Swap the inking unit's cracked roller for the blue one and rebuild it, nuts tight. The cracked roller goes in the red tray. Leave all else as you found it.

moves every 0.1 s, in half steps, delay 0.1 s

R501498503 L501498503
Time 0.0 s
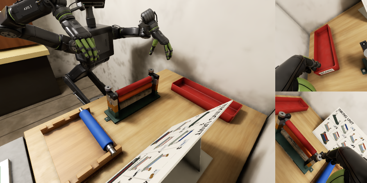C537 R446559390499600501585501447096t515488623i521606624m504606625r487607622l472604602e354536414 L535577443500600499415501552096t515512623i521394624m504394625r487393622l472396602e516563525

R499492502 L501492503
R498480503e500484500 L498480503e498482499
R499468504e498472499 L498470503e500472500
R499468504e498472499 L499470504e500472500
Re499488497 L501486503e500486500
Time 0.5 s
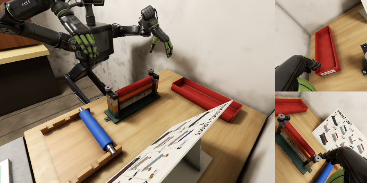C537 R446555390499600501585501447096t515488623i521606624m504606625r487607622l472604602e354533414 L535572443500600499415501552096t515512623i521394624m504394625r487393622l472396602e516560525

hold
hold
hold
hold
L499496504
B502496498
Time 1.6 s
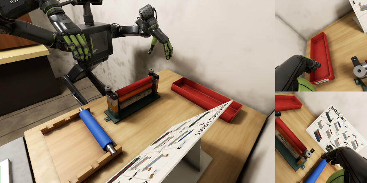C537 R438554375499600501582501443096t515488623i521606624m504606625r487607622l472604602e348531402 L530572424500600499417501556096t515512623i521394624m504394625r487393622l472396602e514558507

B524448473
B525445471
B526442470
B527441470
B527441470
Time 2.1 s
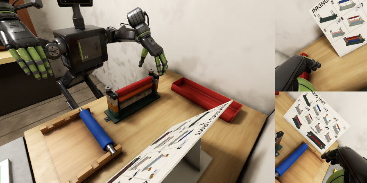C537 R419554344499600501577501436096t515488623i521606624m504606625r487607622l472604602e334531383 L515572384500600500423500564096t515512623i521394624m504394625r487393622l472396602e509558472

B526443471
B525447472
B522453475
B519459479
B515467483
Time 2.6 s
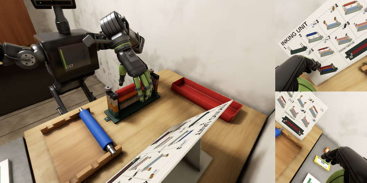C537 R394554311500600501569501428096t515488623i521606624m504606625r487607622l472604602e312531357 L494572340500600500431500572096t515512623i521394624m504394625r487393622l472396602e497558425

B512475487
B508485492
B503494497
hold
hold
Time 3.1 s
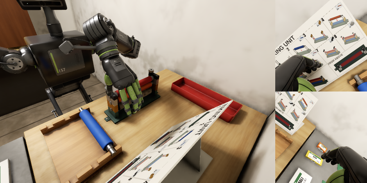C537 R388554303500600501567501426096t515488623i521606624m504606625r487607622l472604602e306530351 L489572330500600500432500574096t515512623i521394624m504394625r487393622l472396602e493558414

hold
hold
hold
hold
hold
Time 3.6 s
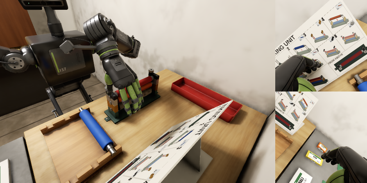C537 R388554303500600501567501426096t515488623i521606624m504606625r487607622l472604602e306531351 L488572330500600500433500574096t515512623i521394624m504394625r487393622l472396602e493558414

hold
E508500
R499498502 L499498502 E532500
E565501
L499498502 E598501
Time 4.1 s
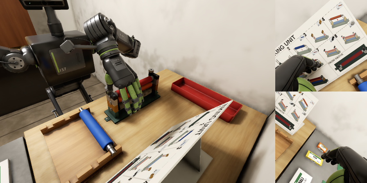C537 R388554304500600501567501426096t515488623i521606624m504606625r487607622l472604602e306531351 L489572330500600499432501574096t515512623i521394624m504394625r487393622l472396602e493558414

E618501
E621501
E605501
E573501
hold
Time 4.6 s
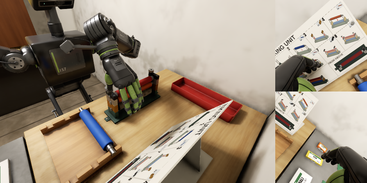C537 R388554304500600501567501426096t515488623i521606624m504606625r487607622l472604602e306531351 L489572330500600499432501574096t515512623i521394624m504394625r487393622l472396602e493558414

hold
hold
hold
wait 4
R500496500499502498500
R499494498496502497500
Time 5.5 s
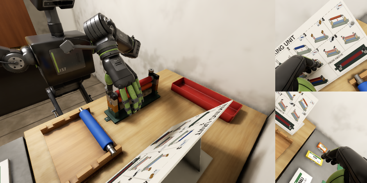C537 R388554303500600501567501426096t515488623i521606624m504606625r487607622l472604602e306531351 L489572330500600499432501574096t515512623i521394624m504394625r487393622l472396602e493558414

R497492495494504494500
R496490493493506492500e489506506
R497488490491508491500e489504509
R496482489489510488500e487506509
R495480487487510484500e482514510
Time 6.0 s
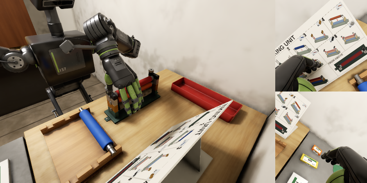C537 R387552300506600495563492423096t515488623i521606624m504606625r487607622l472604602e305532352 L489572330500600499433501574096t515512623i521394624m504394625r487393622l472396602e493558414

R494478485486510483500e481516511
R493476483482512480500e481518511
R493472483481512478500e479518512
R494466485482510476500e479520512
R495462487480508472500e479524512
